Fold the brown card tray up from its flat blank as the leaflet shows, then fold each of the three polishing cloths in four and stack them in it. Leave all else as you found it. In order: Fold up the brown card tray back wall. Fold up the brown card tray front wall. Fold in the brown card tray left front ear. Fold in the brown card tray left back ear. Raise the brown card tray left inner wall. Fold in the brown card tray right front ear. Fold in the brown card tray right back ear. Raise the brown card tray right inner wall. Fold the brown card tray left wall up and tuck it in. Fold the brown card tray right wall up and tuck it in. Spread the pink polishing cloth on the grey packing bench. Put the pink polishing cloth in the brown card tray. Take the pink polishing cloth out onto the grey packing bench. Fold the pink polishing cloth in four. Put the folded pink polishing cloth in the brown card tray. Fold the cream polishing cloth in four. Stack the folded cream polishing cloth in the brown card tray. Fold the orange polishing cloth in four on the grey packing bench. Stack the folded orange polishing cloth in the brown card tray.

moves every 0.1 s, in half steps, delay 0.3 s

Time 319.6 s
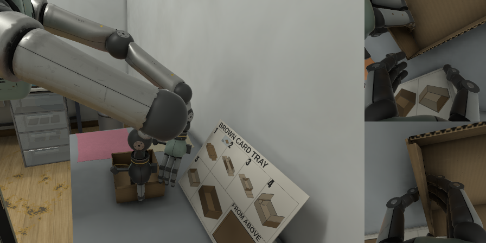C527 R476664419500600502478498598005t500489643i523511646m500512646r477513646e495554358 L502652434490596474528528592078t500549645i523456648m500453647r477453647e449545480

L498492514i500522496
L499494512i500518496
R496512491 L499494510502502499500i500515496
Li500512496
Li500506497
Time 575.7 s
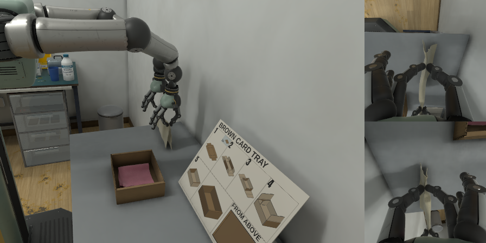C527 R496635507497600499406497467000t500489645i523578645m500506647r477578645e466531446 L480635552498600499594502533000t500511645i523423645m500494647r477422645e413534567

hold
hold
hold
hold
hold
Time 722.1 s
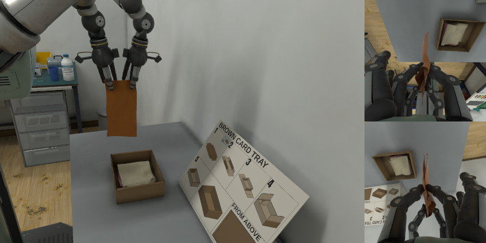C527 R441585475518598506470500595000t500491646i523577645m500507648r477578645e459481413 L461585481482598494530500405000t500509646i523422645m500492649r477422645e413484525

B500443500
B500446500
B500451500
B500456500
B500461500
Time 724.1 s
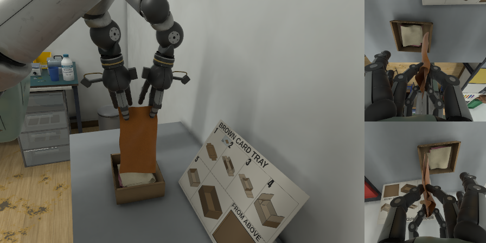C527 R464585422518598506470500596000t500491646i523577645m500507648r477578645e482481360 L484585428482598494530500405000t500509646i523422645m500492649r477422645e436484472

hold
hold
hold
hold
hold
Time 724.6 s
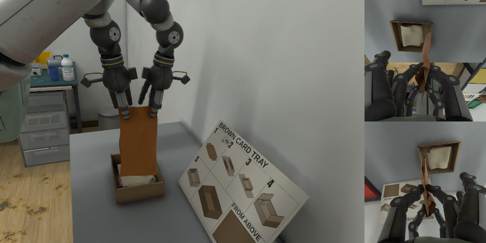C527 R464585422518598506470500596000t500491646i523577645m500507648r477578645e482481360 L484585429482598494530500405000t500509646i523422645m500492649r477422645e436484472

hold
hold
hold
hold
hold
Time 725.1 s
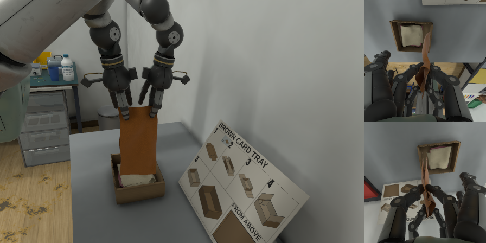C527 R464585422518598506470500596000t500491646i523577645m500507648r477578645e482481360 L484585429482598494530500405000t500509646i523422645m500492649r477422645e436484472

hold
hold
hold
hold
R494512507 L494512507
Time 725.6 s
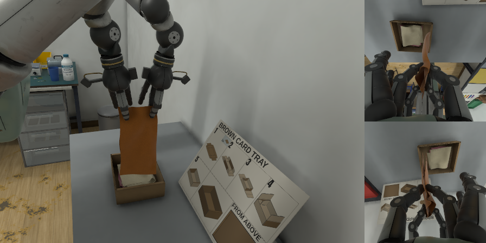C527 R464585422518598506470500596000t500491646i523577645m500507648r477578645e482481360 L484585429482598494530500405000t500509646i523422645m500492649r477422645e436484472

R490526512 L490526512
R489534518500498500500 L489534518
R489532516 L491532516
R492528508 L492528508
R496524501 L496526501
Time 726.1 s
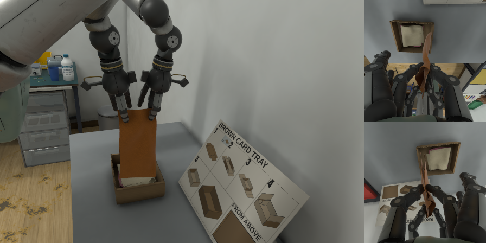C527 R463590425518598506470500595000t500491646i523577645m500507648r477578645e483483364 L483590431482598494530500405000t500509646i523422645m500492649r477422645e437487474

R496524499 L498524499
R499526498 L498524499
R500524500 L498524499
R498524501 L498524499
R495520503e498510514 L497520503
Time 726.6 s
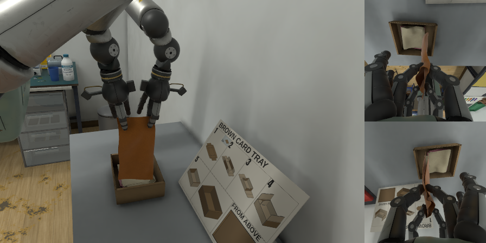C527 R462598426518598506470500595000t500491646i523577645m500507648r477578645e484488369 L482598432481598494530500405000t500509646i523422645m500492649r477422645e439491476

R495516505 L495516505
R496512507 L494512507
R493512509 L493512509
R491512516 L493510517
R491510525 L491510525
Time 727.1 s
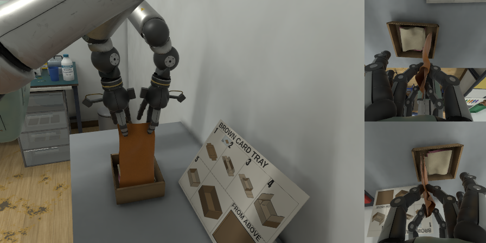C527 R462603428518598506470500595000t500491646i523577645m500507648r477578645e484491373 L482603434482598494530500405000t500509646i523422645m500492649r477422645e440494477

R490508528 L488508528
R489508526 L488508528
R487508523 L489508526
R489508524 L490508522
R489508524 L490508522
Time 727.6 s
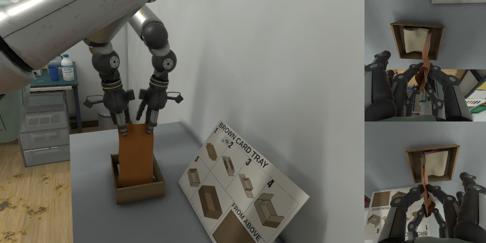C527 R460606434518598506470500595000t500491646i523577645m500507648r477578645e482494379 L480606440482598494530500405000t500509646i523422645m500492649r477422645e438495482

R492508523 L489508524
R491512525 L491512526
R489516526 L491516526e496524528
R488518528 L489518526e496526530
R490518528 L488516528e494518523
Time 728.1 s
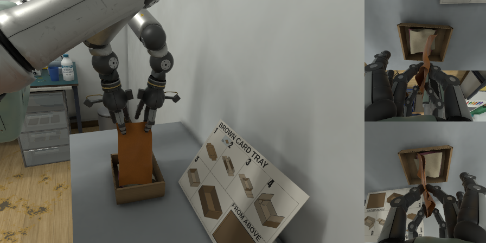C527 R457609441518598506470500595000t500491646i523577645m500507648r477578645e479497385 L478609447482598494530500405000t500509646i523422645m500492649r477422645e436496486

R489520526 L489518526e494522523
R489522526 L491522525e494530528
R489522526 L491524525e496528524
R491522525 L491522526e494522521
R492522523 L490522522e494526523
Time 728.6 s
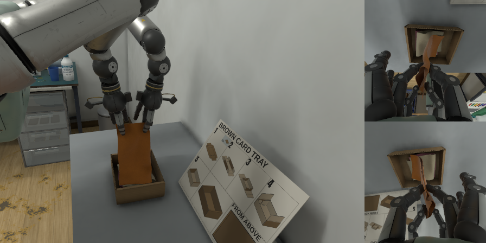C527 R455615449518598506470500595000t500491646i523577645m500507648r477578645e475502393 L475615455482598494530500405000t500509646i523422645m500492649r477422645e434503494

R492520521 L491520518e494530523
R491518518 L491518518e495526519
R491518516e500534516 L493516517e494516513
R493510509e506534510 L495510509
R498502499e503514503
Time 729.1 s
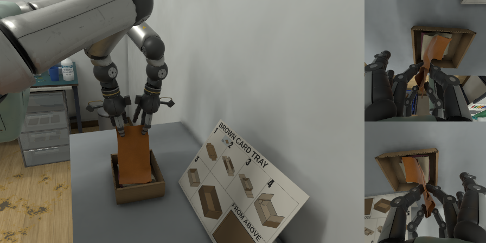C527 R453621456518598506470500595000t500491646i523577645m500507648r477578645e472508399 L473621462482598494530500405000t500509646i523422645m500492649r477422645e432509500

Re500502500
hold
R499498498
hold
hold
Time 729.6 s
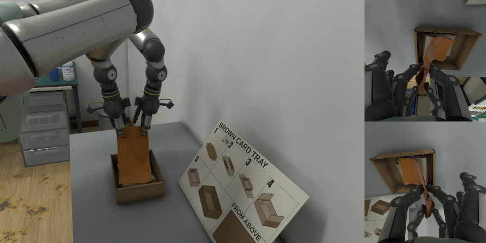C527 R452622457518598506470500595000t500491646i523577645m500507648r477578645e472511400 L472622463481598494530500405000t500509646i523422645m500492649r477422645e432510501

hold
L499498498
hold
R499498496 L499498496
R500498494 L500498494
R500498494
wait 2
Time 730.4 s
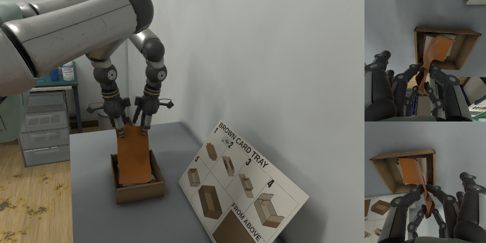C527 R452622457518598506470500595000t500491646i523577645m500507648r477578645e473511400 L472622463481598494530500405000t500509646i523422645m500492649r477422645e432510501

R497508503 L497506503
R495518511e499530512 L495516509
R494522513e498538514 L494522513501498498500
R495522511e499536512 L495522511e496526513
R496526507502500499500e502532509 L496524505e501538511
